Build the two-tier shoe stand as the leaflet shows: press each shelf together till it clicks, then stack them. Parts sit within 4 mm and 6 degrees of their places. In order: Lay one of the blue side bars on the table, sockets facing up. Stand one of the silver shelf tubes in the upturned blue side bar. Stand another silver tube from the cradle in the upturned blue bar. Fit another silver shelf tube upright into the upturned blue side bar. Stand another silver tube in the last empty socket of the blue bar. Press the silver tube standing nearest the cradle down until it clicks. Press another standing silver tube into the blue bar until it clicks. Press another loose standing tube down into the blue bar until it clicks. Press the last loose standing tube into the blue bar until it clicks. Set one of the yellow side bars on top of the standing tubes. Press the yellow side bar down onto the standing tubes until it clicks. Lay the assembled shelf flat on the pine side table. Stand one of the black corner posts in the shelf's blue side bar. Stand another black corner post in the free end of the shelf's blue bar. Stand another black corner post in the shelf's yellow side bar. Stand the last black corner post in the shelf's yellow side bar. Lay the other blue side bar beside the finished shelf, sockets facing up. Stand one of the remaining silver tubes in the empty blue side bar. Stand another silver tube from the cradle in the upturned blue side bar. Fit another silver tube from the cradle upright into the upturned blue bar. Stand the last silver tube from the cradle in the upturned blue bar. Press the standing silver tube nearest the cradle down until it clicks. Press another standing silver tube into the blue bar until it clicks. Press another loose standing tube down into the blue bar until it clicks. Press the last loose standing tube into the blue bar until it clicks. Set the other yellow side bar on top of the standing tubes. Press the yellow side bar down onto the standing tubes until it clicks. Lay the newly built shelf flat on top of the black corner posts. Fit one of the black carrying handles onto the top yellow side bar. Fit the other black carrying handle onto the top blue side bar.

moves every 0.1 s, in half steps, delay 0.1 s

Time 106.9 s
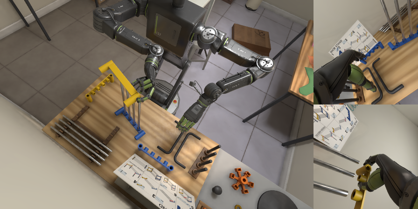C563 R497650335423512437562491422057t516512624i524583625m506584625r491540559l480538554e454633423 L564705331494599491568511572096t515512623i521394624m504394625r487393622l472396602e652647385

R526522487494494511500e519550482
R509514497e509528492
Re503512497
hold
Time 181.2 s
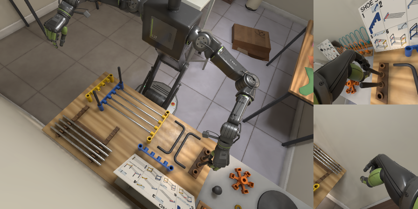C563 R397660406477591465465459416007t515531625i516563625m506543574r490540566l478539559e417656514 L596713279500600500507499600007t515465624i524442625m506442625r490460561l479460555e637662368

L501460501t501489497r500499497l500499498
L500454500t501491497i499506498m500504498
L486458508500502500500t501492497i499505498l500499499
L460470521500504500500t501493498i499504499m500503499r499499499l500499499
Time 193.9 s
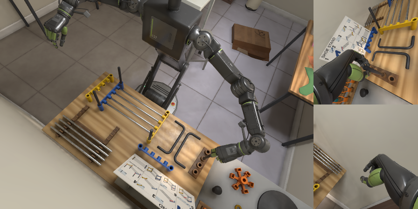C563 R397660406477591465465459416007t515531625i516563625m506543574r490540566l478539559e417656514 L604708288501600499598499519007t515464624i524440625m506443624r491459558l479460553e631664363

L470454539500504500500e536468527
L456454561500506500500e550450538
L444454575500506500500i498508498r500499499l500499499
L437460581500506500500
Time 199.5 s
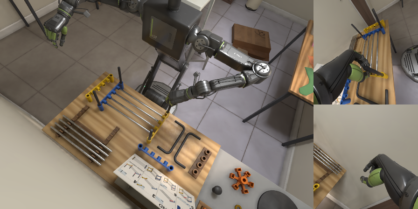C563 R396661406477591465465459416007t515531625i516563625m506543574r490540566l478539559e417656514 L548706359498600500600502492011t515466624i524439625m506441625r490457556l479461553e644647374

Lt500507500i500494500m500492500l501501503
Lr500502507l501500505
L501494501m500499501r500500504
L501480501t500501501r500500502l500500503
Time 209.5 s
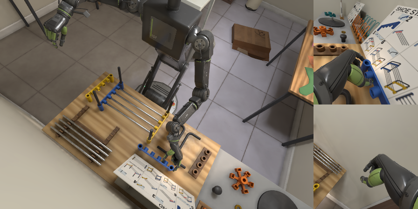C563 R396661406478591465465459416007t515531625i516563625m506543574r490540566l478539559e417656514 L547744276454562436419501559039t514490624i515416625m507456565r490459558l479461554e596714381

L501416501e513486482
L501400501e512482478
L503392500e508478473
L501394501e502476470
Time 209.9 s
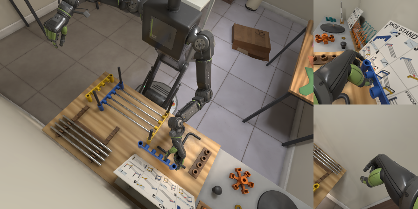C563 R396661406478591465465459416007t515531625i516563625m506543574r490540566l478539559e417656514 L547725276454562436419501559039t514490624i515416625m507456565r490459558l479461554e599711377

L501400501e500476470
L501420501e497480473
L503442500e495484480
L503470500e496492490
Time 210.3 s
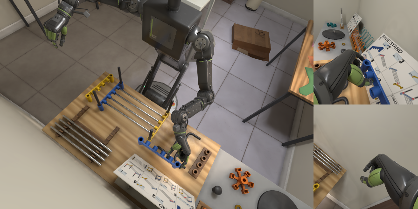C563 R396661406478591465465459416007t515531625i516563625m506543574r490540566l478539559e417656514 L547706276454562436419501559039t514490624i515416625m507456565r490459558l479461554e600706371

Le499496496
hold
hold
L501498501
B503506500
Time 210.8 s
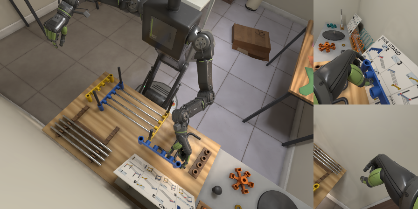C563 R396661406478591465465459416007t515531625i516563625m506543574r490540566l478539559e417656514 L547704276454562436419501559039t514490624i515416625m507456565r490459558l479461554e600705370

B508516500
B513528500
B517538500
B521547500
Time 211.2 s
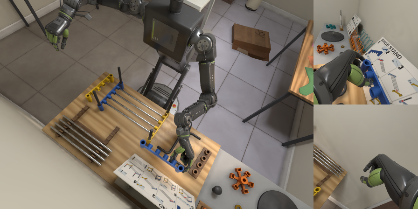C563 R400661399478591465465459416007t515531625i516563625m506543574r490540566l478539559e420656508 L551703269454562436419501559039t514490624i515417625m507456565r490459558l479461554e603705364

B524553500
B526557500
B527558500
B526557500
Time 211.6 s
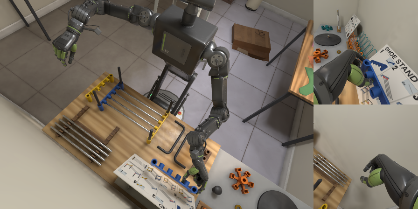C563 R415660376478591465465459416007t515531625i516563625m506543574r490540566l478539559e433656487 L566704246454562436419501559039t514490624i515417625m507456565r490459558l479461554e616705343

B524553501
B521547501
B518539500
B514529500
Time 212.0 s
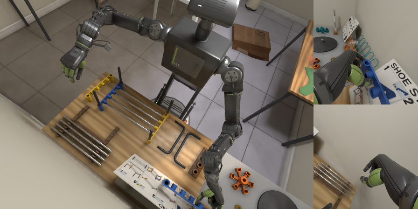C563 R429660354477591465465459416007t515531625i516563625m506543574r490540566l478539559e447655466 L579704225454562436419500559039t514490624i515416625m507456565r490459558l479461554e630705322

B509518500
B503507500
hold
hold
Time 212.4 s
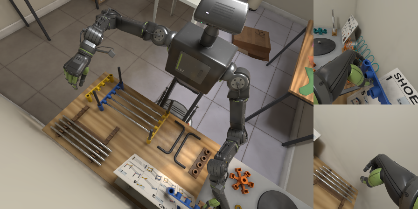C563 R432660348477591465465459416007t515531625i516563625m506543574r490540566l478539559e452655458 L583704219454562436419500559039t514490624i515416625m507456565r490459558l479461554e635705313

hold
hold
hold
hold
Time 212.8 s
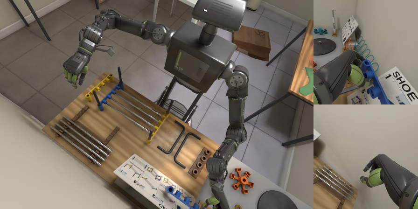C563 R431661349478591465465459416007t515531625i516563625m506543574r490540566l478539559e452656457 L582704220454562436419501559039t514490624i515417625m507456565r490459558l479461554e635705314

hold
hold
hold
L491492514496506496500
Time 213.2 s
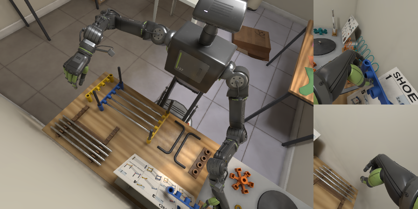C563 R432660349478591465465459416007t515531625i516563625m506543574r490540566l478539559e452656457 L582704220454562436419501559039t514490624i515417625m507456565r490459558l479461554e635705314

L479486525493514490500
L468480539491520484500
L460476548486524480500
L457474554485526478500e518496502
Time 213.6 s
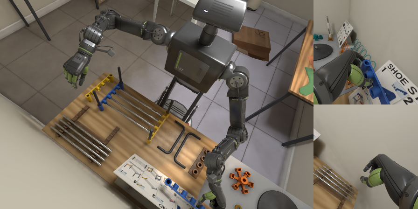C563 R432661349478591465465459416007t515531625i516563625m506543574r490540566l478539559e452656457 L577701226453563438427512567039t514490624i515417625m507456565r490459558l479461554e637705314

L454474554485528478500e518492499
L456474552485528478500e514492498
L457474551485528478500e511492498
L459478550485528478500e510490496
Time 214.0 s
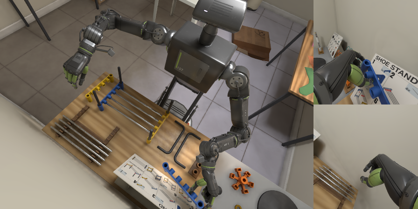C563 R432661349478591465465459416007t515531625i516563625m506543574r490540566l478539559e452656457 L567696238451564440445531578039t514490624i515417625m507456565r490459558l479461554e640704315

L460482548485526478500e510490493
L462486547485528478500
L463490543485528478500
L466492540486528480500
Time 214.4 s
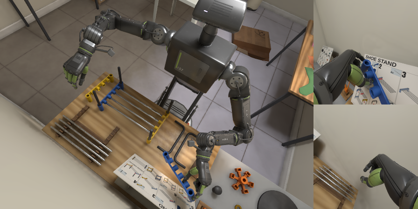C563 R432661349478591465465459416007t515531625i516563625m506543574r490540566l478539559e452656457 L558693248451566443469548582039t514490624i515417625m507456565r490459558l479461554e642702314

L469496540486528480500
L469498540485528478500
L468498541485526478500e509484489
L468496541485526478500
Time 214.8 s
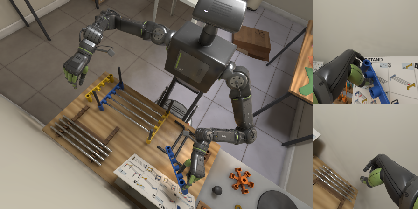C563 R432661349478591465465459416007t515531625i516563625m506543574r490540566l478539559e452656457 L550693257451568446495560580039t514490624i515417625m507456565r490459558l479461554e645700313

L468498539485528478500
L468498539485528478500
L469496540485528478500
L469496540487528477500
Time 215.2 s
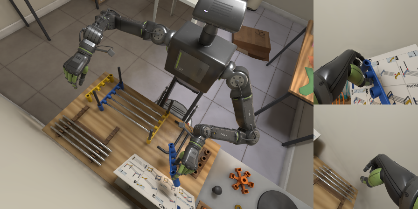C563 R432661349478591465465459416007t515531625i516563625m506543574r490540566l478539559e452656457 L542693265452570448521567571039t515490624i515417625m507456565r490459558l479461554e645697310

L469498540487528477500
L468498541486528480500
L468498541486526480500
L468496541485526478500e484478477
